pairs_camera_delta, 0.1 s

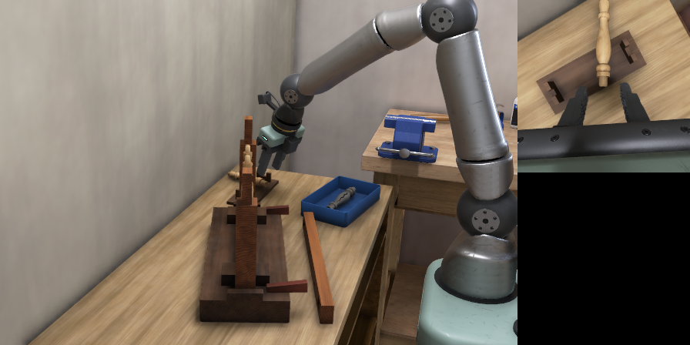R 26 -14 1472, -27 75 61, 71 -28 65, 42. Base. Camera 568, 2 -94 -34

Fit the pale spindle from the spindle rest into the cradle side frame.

position x=-7 y=-2 z=+7 rotation rx=-0.1 ry=+3.4 rz=+5.3
